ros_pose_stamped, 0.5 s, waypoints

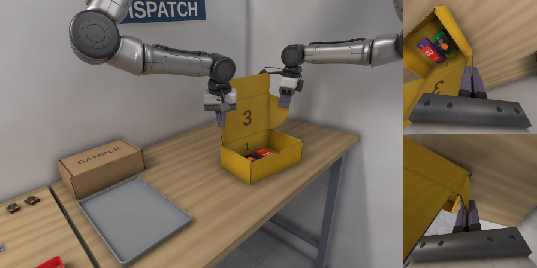R 203 -106 1041, 3 14 -99, 97 -24 0, 2. L 28 117 1040, 14 0 -99, 1 100 0, 2. Base. Camera -725 72 1321, 91 14 -39, 12 -99 -6
right_pose: {position: {x: 0.2026, y: -0.1064, z: 1.0407}, orientation: {x: -0.785, y: -0.616, z: -0.056, w: 0.044}}
right_gripper: {position: 0.0020}
left_pose: {position: {x: 0.0281, y: 0.1171, z: 1.0402}, orientation: {x: 0.006, y: 0.997, z: -0.001, w: 0.071}}
left_gripper: {position: 0.0020}
base: {forward: 0.0000, left: 0.0000, turn_left: 0.000}

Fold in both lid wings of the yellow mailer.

right_pose: {position: {x: 0.1751, y: -0.0974, z: 1.0383}, orientation: {x: -0.912, y: -0.399, z: -0.090, w: 0.034}}
right_gripper: {position: 0.0000}
left_pose: {position: {x: 0.0286, y: 0.0884, z: 1.0369}, orientation: {x: -0.242, y: 0.965, z: 0.029, w: 0.094}}
left_gripper: {position: 0.0000}
base: {forward: -0.0002, left: 0.0000, turn_left: 0.000}
